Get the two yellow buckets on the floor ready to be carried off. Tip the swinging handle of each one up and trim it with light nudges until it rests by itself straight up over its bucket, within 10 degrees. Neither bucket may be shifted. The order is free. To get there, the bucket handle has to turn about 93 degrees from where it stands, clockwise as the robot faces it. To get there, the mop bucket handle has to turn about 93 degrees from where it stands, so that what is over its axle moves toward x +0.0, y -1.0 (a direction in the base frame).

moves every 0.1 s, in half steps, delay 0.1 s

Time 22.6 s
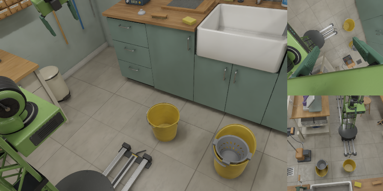C544 R405595460500596526573482566104e345452388

hold
R500504500
R500516500e500516500
R500532500e498534498
R500546500e502544502
R500550500e506542506
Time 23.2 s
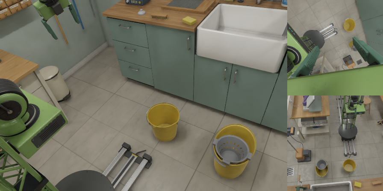C544 R405602460500596526573482566104e346458388

R502550500e506540506
R500542500e500542500
R500540500e498542498
R500542500e500542500
R500542500e500542500
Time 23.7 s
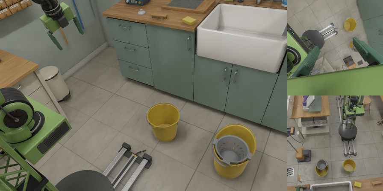C544 R405614460500596526573482566104e347469389

R500538500e496542498
R500528500e490542490
R500514500e490528490
hold
hold
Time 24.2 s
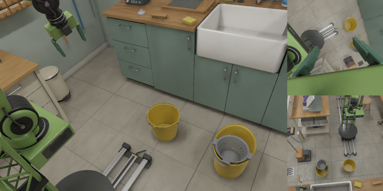C544 R405620460500596526573482566104e345477387

hold
hold
R506504510502502498500
R515508524504504494500
R527516545506506490500
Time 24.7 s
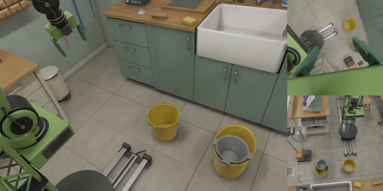C544 R407621462503596528573479565104e347477389

R538524563510510488500
R550536579512516486500
R554544587512518484500
R552552589510520484500
R550560583508522484500
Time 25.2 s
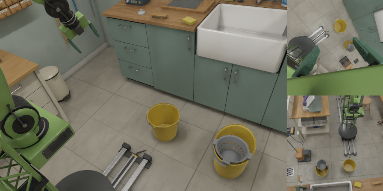C544 R419631483519592534578465552104e364479409

R544566573504520488500
R538568563502518490500
R535572557502520490500
R533580555500520492500
R531588551498518492500
